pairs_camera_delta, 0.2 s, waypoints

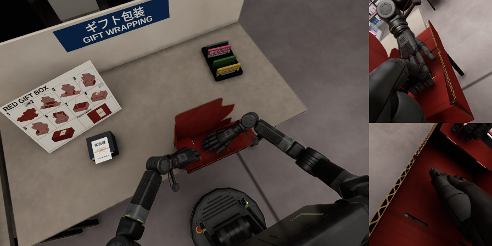R 192 120 1105, -12 48 87, -92 27 -28, 30, tips 56 104 74, 27 142 99, 4 154 100, -18 145 97, -40 123 85. L 24 186 970, 13 33 93, -87 49 -5, 59, tips 15 -10 124, 21 -84 125, 4 -85 125, -12 -85 121, -27 -86 109. Base. Camera 1818, 1 -39 -92

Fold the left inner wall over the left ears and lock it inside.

R: position x=+1 y=+1 z=+1 rotation rx=+0.1 ry=+0.5 rz=-0.2 grip=-1 thumb thumb_x=+0 thumb_y=+0 thumb_z=+0 index index_x=+0 index_y=+0 index_z=-1 middle middle_x=+0 middle_y=-3 middle_z=+3 ring ring_x=+0 ring_y=-1 ring_z=+0 little little_x=+1 little_y=+1 little_z=+0 | L: position x=-1 y=+4 z=+5 rotation rx=-1.7 ry=-2.3 rz=+1.5 grip=-1 thumb thumb_x=+0 thumb_y=+0 thumb_z=+0 middle middle_x=+1 middle_y=+3 middle_z=+0 ring ring_x=+0 ring_y=+0 ring_z=+0 little little_x=+0 little_y=+0 little_z=+0 | base forward=+0 left=+0 turn_left=+0.0
